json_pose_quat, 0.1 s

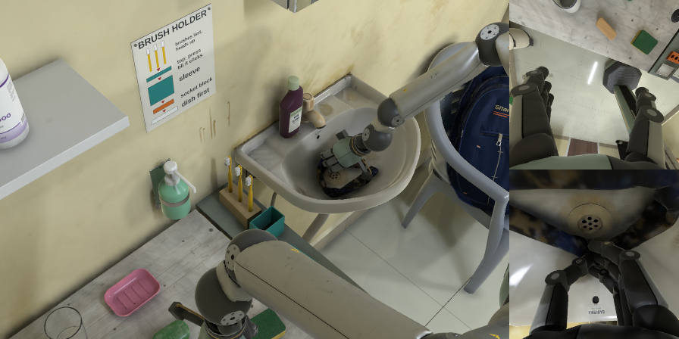R 630 -336 12, 55 -13 -82, 24 97 1, 0, tips 0 -9 145, 23 1 145, 0 8 149, -23 -4 145. L 460 446 339, 0 0 -100, 0 -100 0, 126, tips 0 76 145, 23 -74 147, 0 -74 147, -23 -74 147. Base. Camera 233 755 1259, 34 -57 -75, -85 -53 1
{"right": {"position": [0.630, -0.336, 0.012], "rotation": [0.294, 0.116, 0.948, -0.033], "gripper": 0.000, "thumb": [0.000, -0.009, 0.145], "index": [0.023, 0.001, 0.145], "middle": [0.000, 0.008, 0.149], "ring": [-0.023, -0.004, 0.145]}, "left": {"position": [0.460, 0.446, 0.339], "rotation": [0.001, 1.000, 0.000, -0.001], "gripper": 0.126, "thumb": [0.000, 0.076, 0.145], "index": [0.023, -0.074, 0.147], "middle": [0.000, -0.074, 0.147], "ring": [-0.023, -0.074, 0.147]}, "base": [0.000, 0.000, 0.000]}

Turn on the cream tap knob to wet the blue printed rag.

{"right": {"position": [0.637, -0.337, 0.017], "rotation": [0.329, 0.115, 0.937, -0.037], "thumb": [0.000, 0.001, 0.141], "index": [0.023, 0.002, 0.145], "middle": [0.000, -0.003, 0.145]}, "left": {"position": [0.460, 0.446, 0.338], "rotation": [0.000, 1.000, 0.000, -0.001]}}
